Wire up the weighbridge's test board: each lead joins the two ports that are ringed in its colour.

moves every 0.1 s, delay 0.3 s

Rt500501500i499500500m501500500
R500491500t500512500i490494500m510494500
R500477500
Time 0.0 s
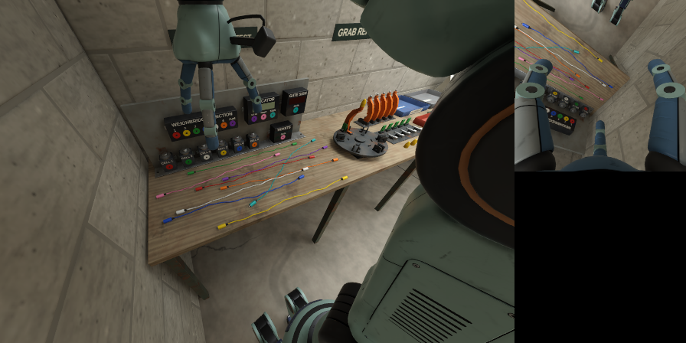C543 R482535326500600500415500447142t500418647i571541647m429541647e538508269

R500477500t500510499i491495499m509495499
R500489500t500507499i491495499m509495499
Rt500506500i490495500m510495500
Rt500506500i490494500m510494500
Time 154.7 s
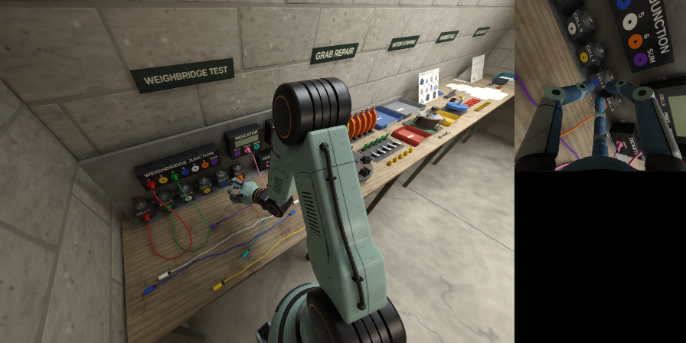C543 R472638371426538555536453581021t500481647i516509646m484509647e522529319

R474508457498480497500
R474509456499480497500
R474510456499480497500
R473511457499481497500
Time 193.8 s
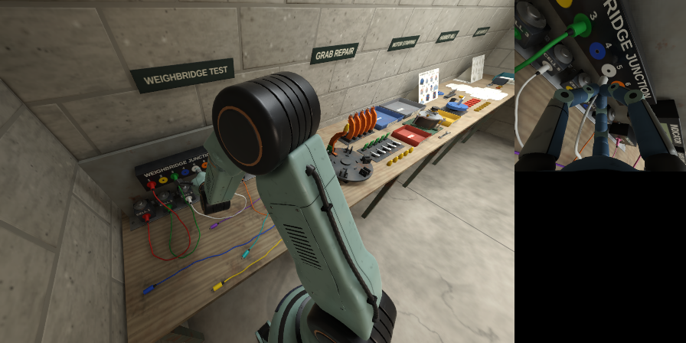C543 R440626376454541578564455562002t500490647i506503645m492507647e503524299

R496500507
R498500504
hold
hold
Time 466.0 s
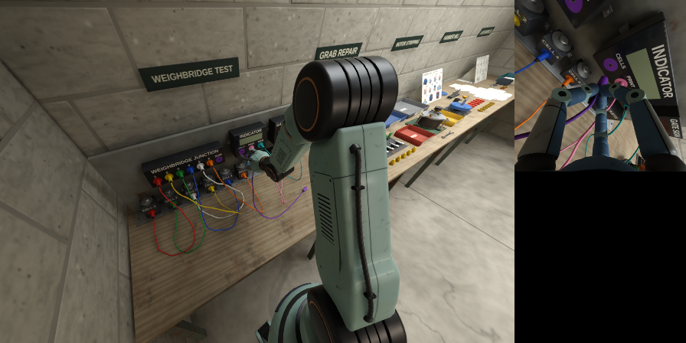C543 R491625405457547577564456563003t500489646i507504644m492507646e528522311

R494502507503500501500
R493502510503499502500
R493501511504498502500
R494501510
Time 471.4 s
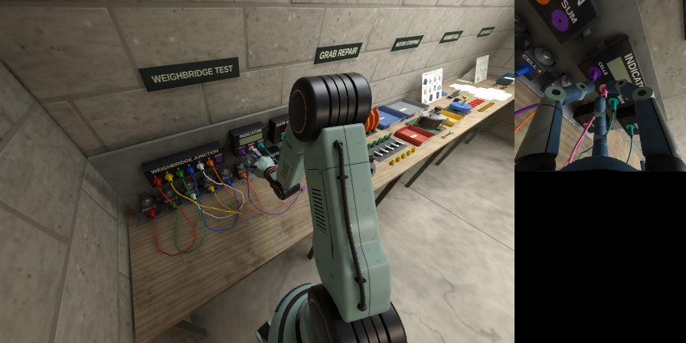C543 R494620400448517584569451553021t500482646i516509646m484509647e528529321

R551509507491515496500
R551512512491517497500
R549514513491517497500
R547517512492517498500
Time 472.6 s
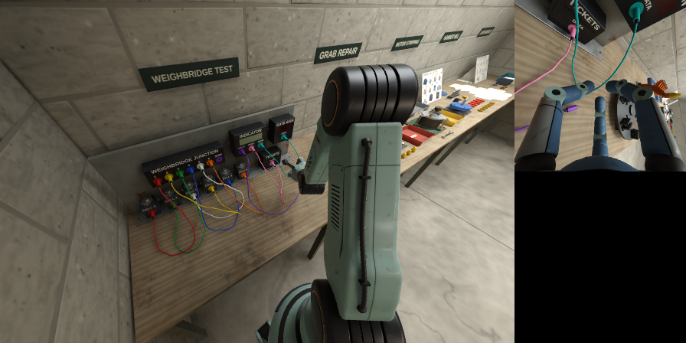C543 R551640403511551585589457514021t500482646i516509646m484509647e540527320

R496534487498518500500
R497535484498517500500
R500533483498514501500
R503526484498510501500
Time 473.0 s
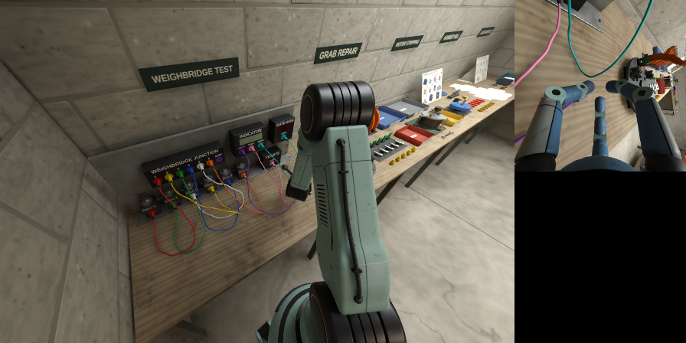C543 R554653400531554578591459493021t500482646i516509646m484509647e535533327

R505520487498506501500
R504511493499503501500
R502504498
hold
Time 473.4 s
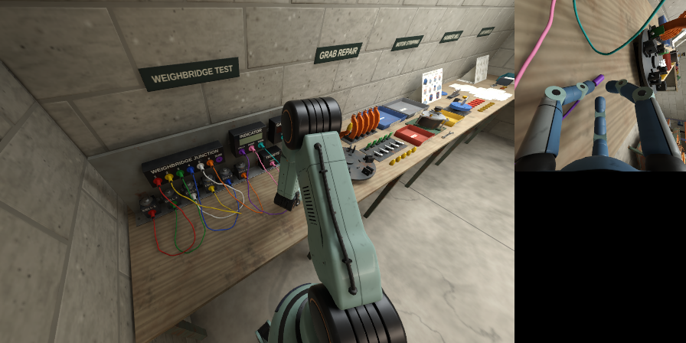C543 R555666392544557569588459478021t500482646i516509646m484509647e527544335

hold
R502502505
R505504510
R507506514
R507507514
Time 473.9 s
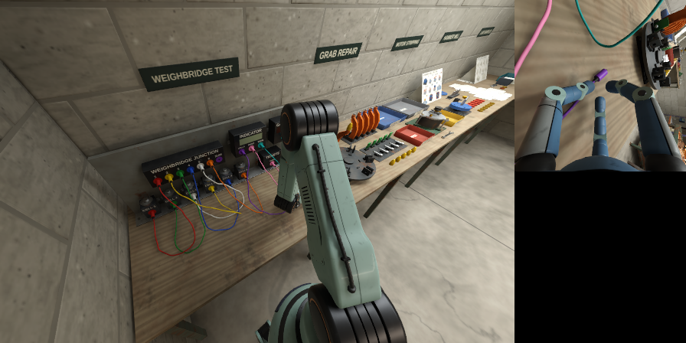C543 R555667392544558569588459477021t500482646i516509646m484509647e527545336

R506510511
R504511507500499500500
R502511504
R501509502
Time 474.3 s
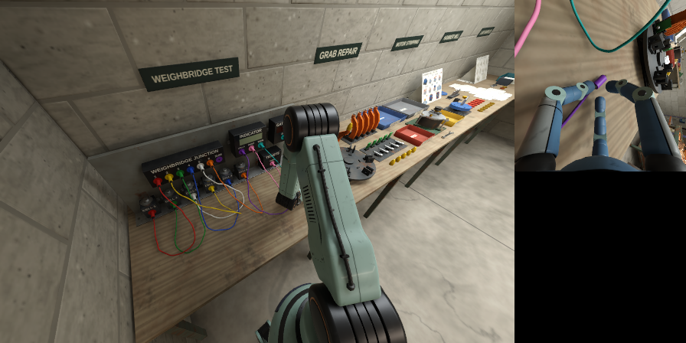C543 R558670397545558569588459477021t500482646i516509646m484509647e529548338

hold
hold
Rt500497502
Rt500496502m497498501
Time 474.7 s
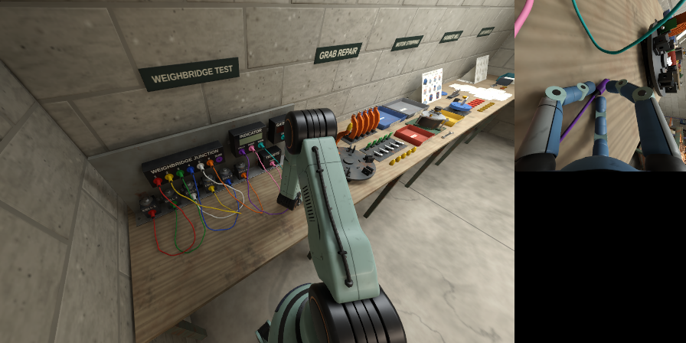C543 R559673400544557569589459477019t500483645i516509646m486510646e530552341

Rt500501502i496498500m501496501
Rt500502502m502496501
Rt500502501i496498500m503496500
Rt500503501i496498500m503496500
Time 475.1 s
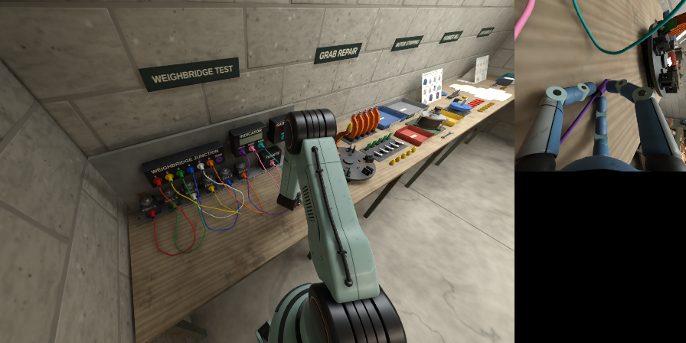C543 R559673400544557570589460477018t500484645i516509646m486511646e530552341

Rt500503501i496498500m503496500
Rt500497501i496497500m499498500
Ri496497500
R501503500t500501499i497498498m503496498
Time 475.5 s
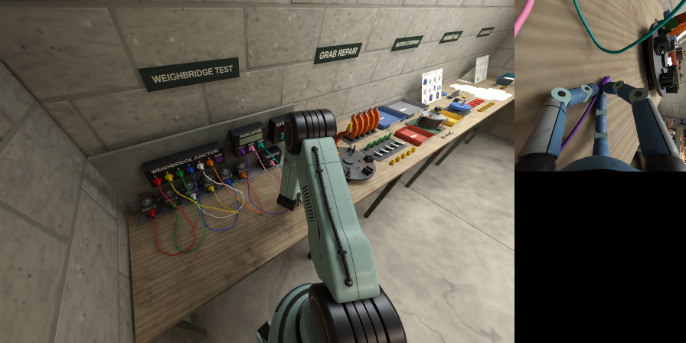C543 R559674399544557569589460477009t500489645i512507647m490508646e530552341

R500503500500500499500t500503500i496498497m504495498
R500503499503500497500
R500502499507500495500
R500502498509500494500
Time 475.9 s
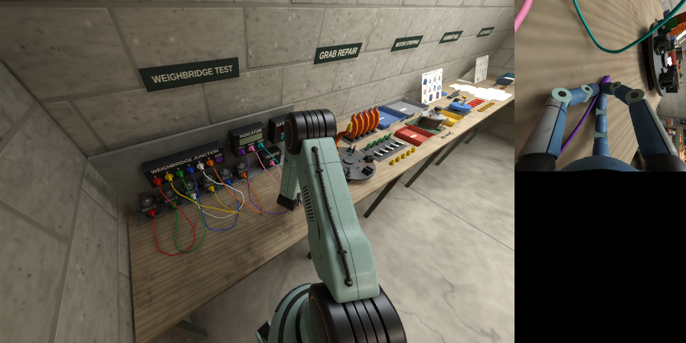C543 R559674399544557569588459477006t500490645i510505647m491507646e530552342

R500501499509500494500
R500498499506500496500
R500495500
R500490500
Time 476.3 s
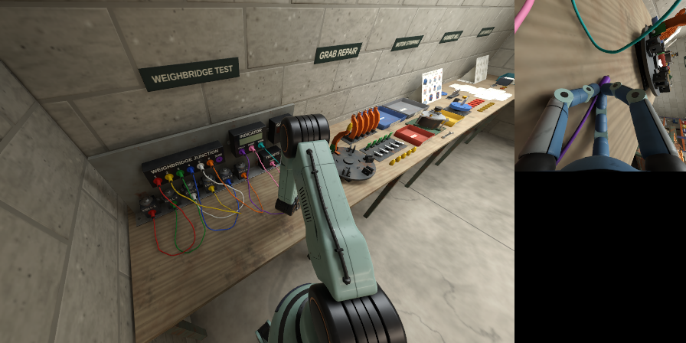C543 R559674399547548574586456474004t500490646i508505646m491507647e528557344

R500486500
R500480500
R500478500
R500485500
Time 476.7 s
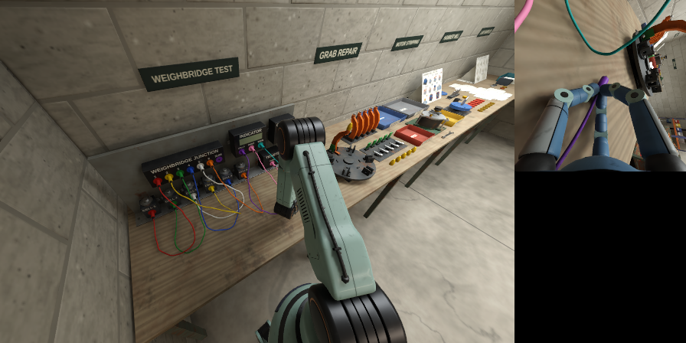C543 R559671399549543576584455472003t500490647i507504645m492507647e527556343

R500495499
hold
hold
R497490501500498500500
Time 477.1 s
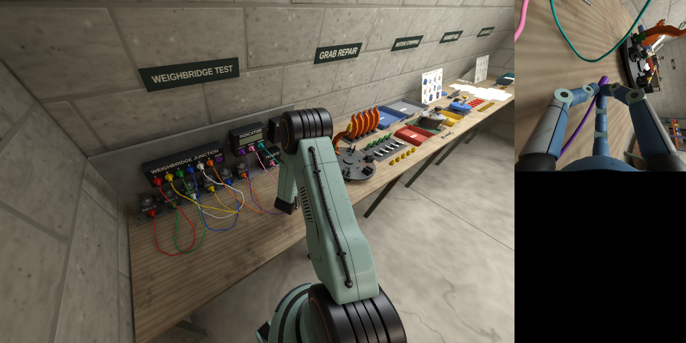C543 R559664399549543576585455471003t500490647i507504645m492507647e527551340

R493479501499495501500
R490470501498492501500
R488466500498490501500
R484462500498488501500
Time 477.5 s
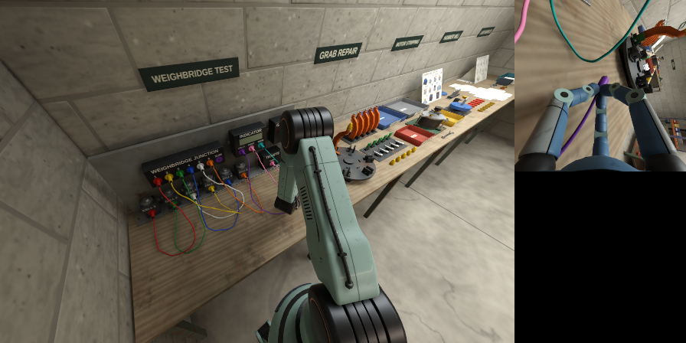C543 R558661399547543577585455473003t500490647i507504645m492507647e528546337

R479459500498486501500
R473459498498484501500
R468460497498483501500
R465464496498483500500t500504498i498499499m505495497
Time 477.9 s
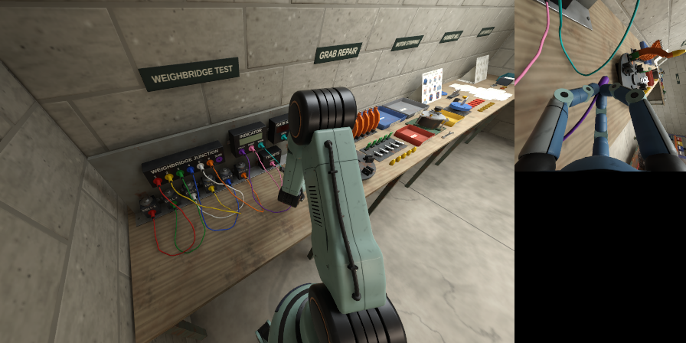C543 R552648399536546582588455486003t500490647i507504645m491507647e530534327

R461468496499482500500t500505498i497498499
R457473494499482500500
R455478492500482500500m506495497
R453484490500482501500t500505497
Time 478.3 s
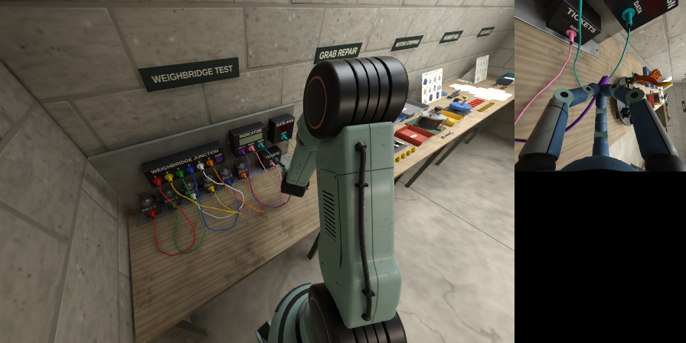C543 R536629398512548587589456512003t500490647i507504645m492507647e532518306

R451489488501483501500i497499498
R452494486501485501500
R451498485501485501500
R451502484501486501500
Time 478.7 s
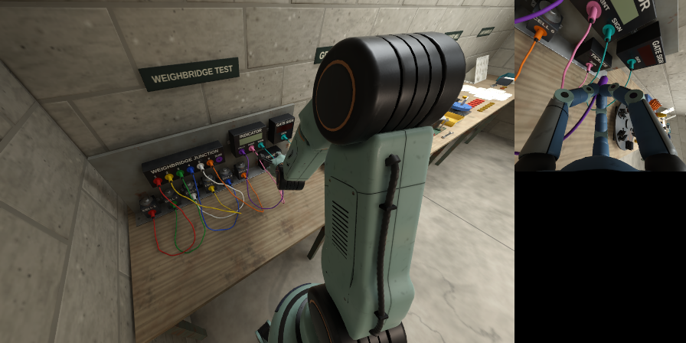C543 R516621394489549587583456535002t500490647i506503645m492507647e531514297

R451506483502487501500
R452508483502488501500
R454509485502489501500
R459508493502490501500
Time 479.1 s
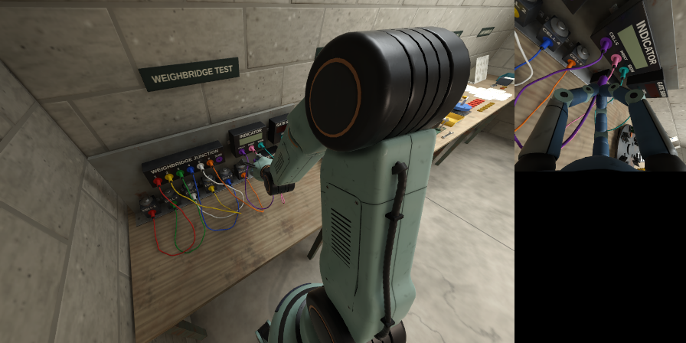C543 R495620387471547584574456550002t500490646i506503644m492507647e526514296

R463507502501491501500
R470506510500493501500
R477505514500495500500t500504499i499500500m504495498
R485504515500497500500
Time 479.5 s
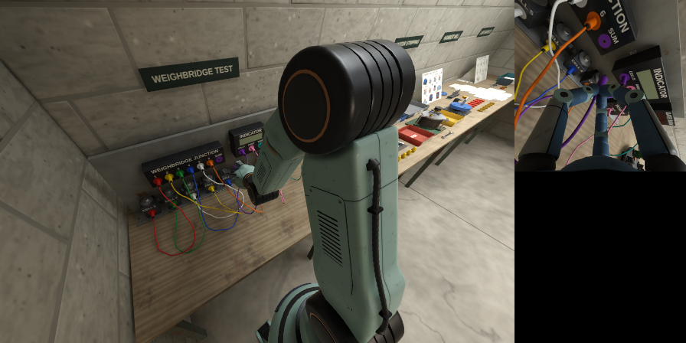C543 R477623382460544580567455559002t500490646i506503644m492507647e521517299

R490502513
R496501507m504495497
hold
hold
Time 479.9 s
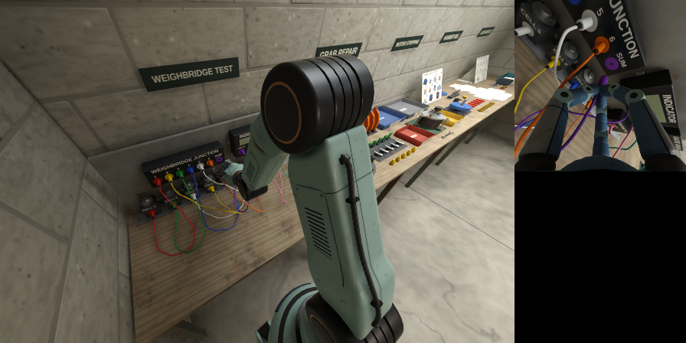C543 R467625387454544577563455564002t500490647i506503645m492507647e517521304

R500500500500499500500
hold
hold
hold
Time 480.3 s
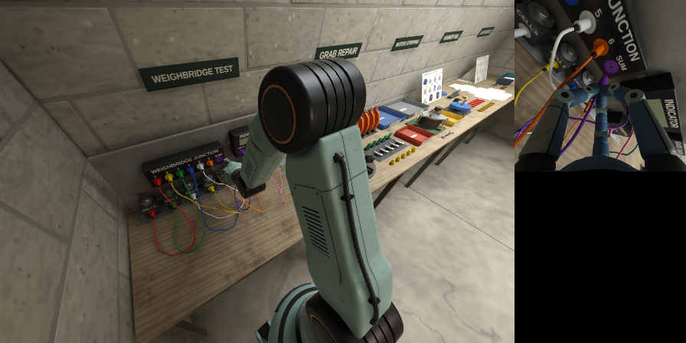C543 R466626389453544577563455564002t500490647i506503645m492507647e516521305

hold
R498500503500501500500
R495500507500502500500
R493500510500503500500
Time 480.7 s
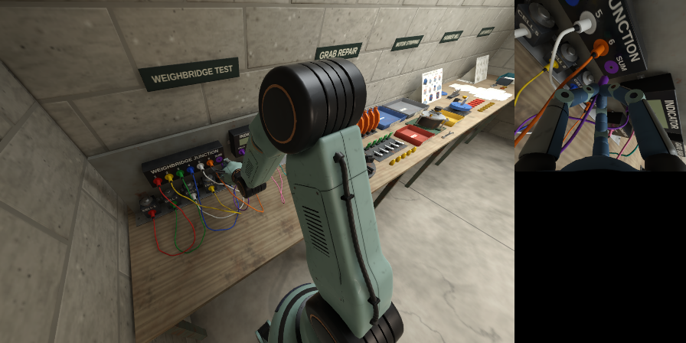C543 R465626389453544576562455564002t500490647i506503645m492507647e516521305

R492500511
R493500511500501500500
R494500510500501500500
R495500508
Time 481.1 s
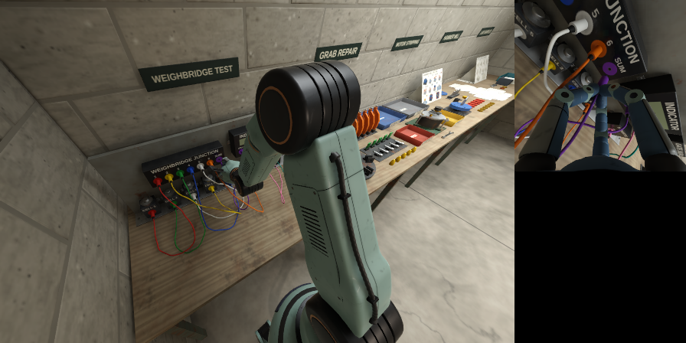C543 R464626391455544578564455563002t500490647i506503645m492507647e515522306

R496500506
R498500503
hold
hold
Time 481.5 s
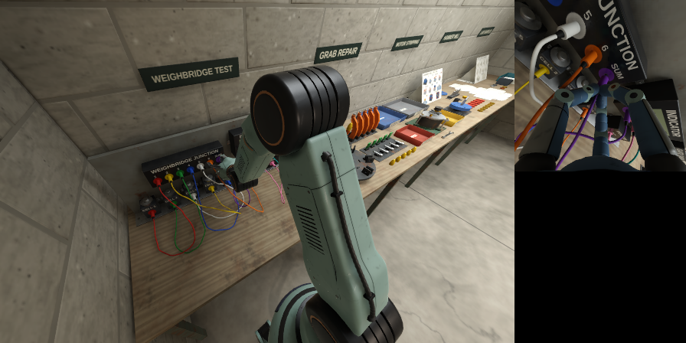C543 R461626396456544578565455562002t500490647i506503645m492507647e513524308

R499500502t500505498i498499499m505495497
Rt500506497i497498499m506494496
hold
hold
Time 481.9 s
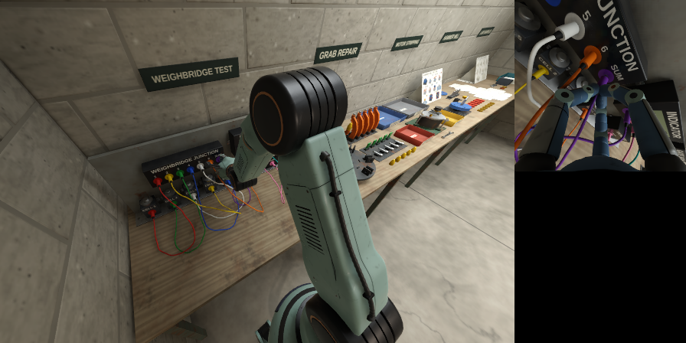C543 R461626396456544578565455562002t500490647i506503645m492507647e513524308

R499500503506499503500t500507497i496498498m508494496
R499501503512498507500i495497497m509493494
R498503504514498509500t500508496
R497502504515498509500t500507497i496498498m509494495
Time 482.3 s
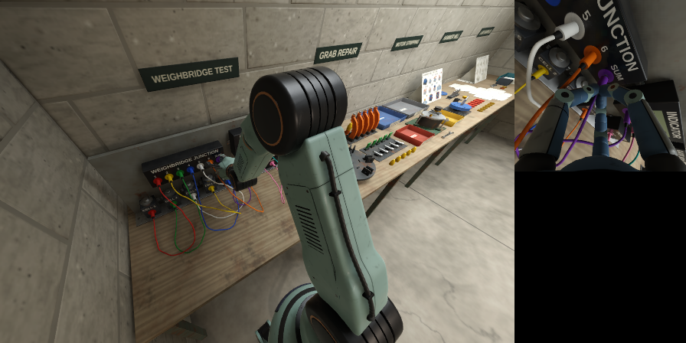C543 R461626396456544578565455562002t500490647i505503645m491507647e513524308

R496501504516498509500m508494496
R495501506515498508500
R494501509509499506500
R492500511504499503500
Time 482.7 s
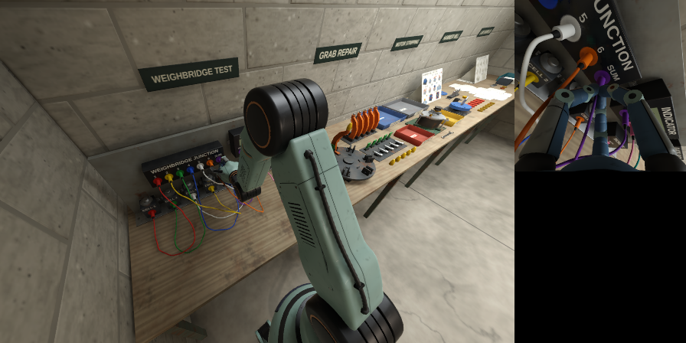C543 R461626397450524583568452555001t500491647i504503644m490506647e509531316

R492499511m510493495
R492500514
R491500514
R492499513
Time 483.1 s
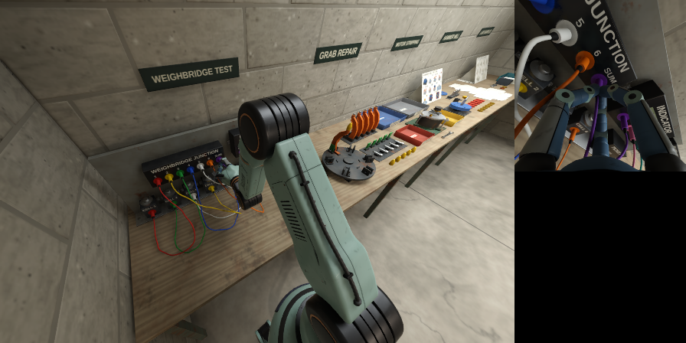C542 R460626398448510585571450550001t500492646i504503645m490507647e506538322

R494499510
R497500506
R499500503
R500500501
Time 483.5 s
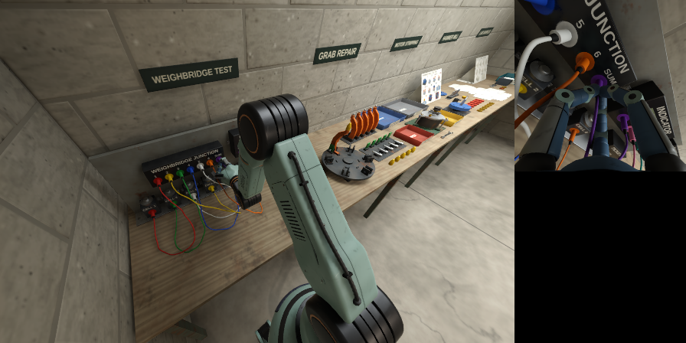C542 R459626399448510585571450550001t500492646i504503645m490508647e506537323

R501500499
R502500498
hold
Rt500505498i500499500m507494496
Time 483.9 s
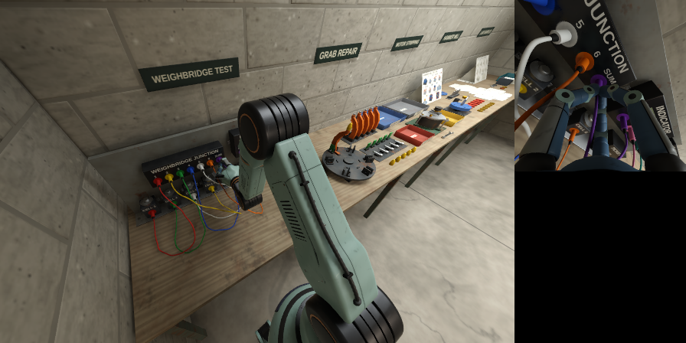C543 R460626397447509585571450550001t500491647i504503645m490507648e507537322

Rt500506497i499498499
Ri498498499m509493495
Rt500506497i499499499m507494496
Rt500502498i502501500m504496497
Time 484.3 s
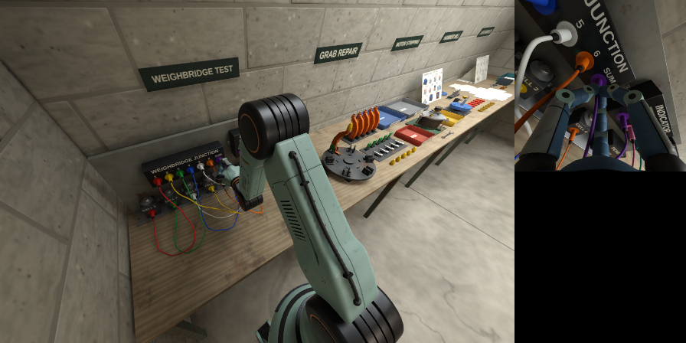C543 R460626397447509585571450550002t500490647i504503645m490507648e507537321

Rt500496499i507504501m498499498
Rt500492500i511506502m494502499
Rt500492500m493502499
Rt500494500
Rm497501500
Rt500499500
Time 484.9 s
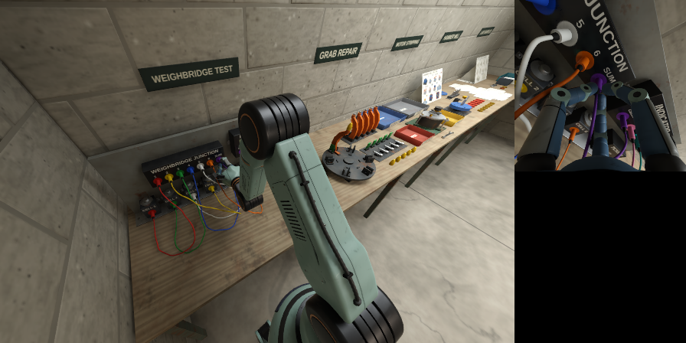C543 R461626397447509585571450550013t500485647i512507646m488508647e507537322

R500499499
R502494496
R505488491
R511486483498500498500
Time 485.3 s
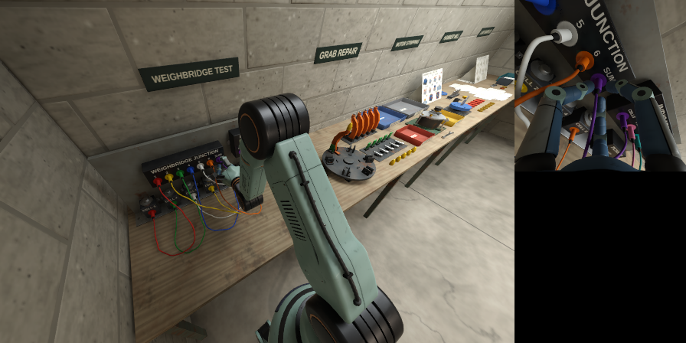C543 R461626397447509584571450550021t500481647i516509647m484509647e507537321

R517488474495500497500
R522490465493500496500
R524492461493500495500
R516495474495500497500
